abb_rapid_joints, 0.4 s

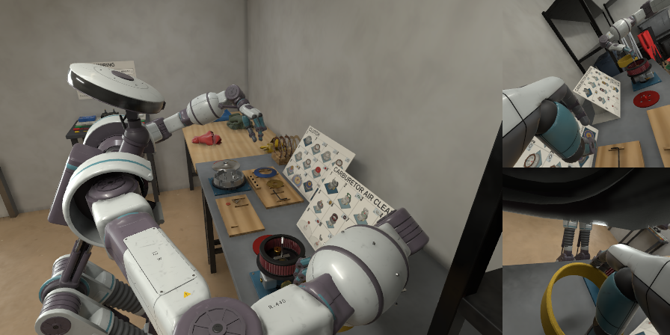R joints 123 78 -95 100 -53 102 73, 537 -469 152, -2 1 -100, -67 74 2, 119, tips 22 -31 142, 31 143 146, 5 142 147. L joints 76 70 -27 105 123 -70 -44, 652 327 289, 13 -36 -92, -30 87 -38, 12, tips 22 -35 153, 23 -81 155, 9 -54 92. Torso joints 421. Base. Camera 166 -925 774, 31 85 -43, 94 -35 -1
T_ROB_R: MoveAbsJ [122.9,77.8,-95.0,99.5,-53.1,102.1,73.2], vmax, fine, tool0;
T_ROB_R: g_MoveTo 119.0;
T_ROB_R: Set_thumb [21.6,-30.8,141.9];
T_ROB_R: Set_index [30.5,143.4,145.7];
T_ROB_R: Set_middle [5.5,141.9,147.2];
T_ROB_L: MoveAbsJ [75.7,70.0,-26.9,104.8,122.6,-70.2,-44.0], vmax, fine, tool0;
T_ROB_L: g_MoveTo 12.2;
T_ROB_L: Set_thumb [21.6,-34.8,152.8];
T_ROB_L: Set_index [23.4,-80.6,154.5];
T_ROB_L: Set_middle [8.9,-54.1,92.4];
Set_torso [420.7];
Set_base [0.0,0.0,0.0];

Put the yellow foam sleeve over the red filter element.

T_ROB_R: MoveAbsJ [129.3,77.1,-94.2,100.2,-48.9,106.8,78.9], vmax, fine, tool0;
T_ROB_R: Set_thumb [20.4,-29.3,142.4];
T_ROB_R: Set_index [30.2,136.8,148.4];
T_ROB_R: Set_middle [6.4,139.1,147.7];
T_ROB_L: MoveAbsJ [75.8,70.0,-26.9,104.7,122.6,-70.2,-43.9], vmax, fine, tool0;
T_ROB_L: g_MoveTo 12.5;
T_ROB_L: Set_thumb [21.8,-35.0,152.8];
T_ROB_L: Set_index [23.2,-80.8,154.5];
T_ROB_L: Set_middle [8.8,-54.4,92.3];
Set_base [-0.1,0.0,0.0];
